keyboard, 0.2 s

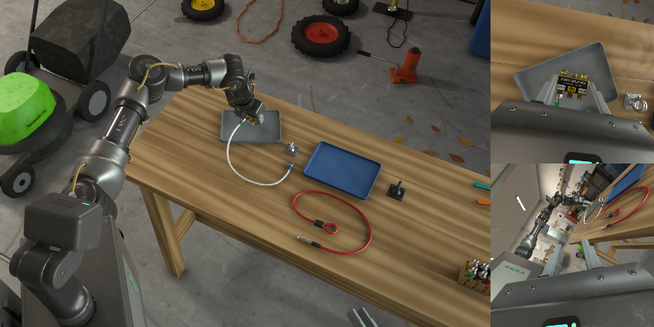R 241 1062 371, -46 0 89, 63 71 32, 36. L 13 1176 1076, 21 93 31, 83 0 -56, 54. Camera 2046, -1 80 60, 100 1 0

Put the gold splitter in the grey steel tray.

L> f1 x10
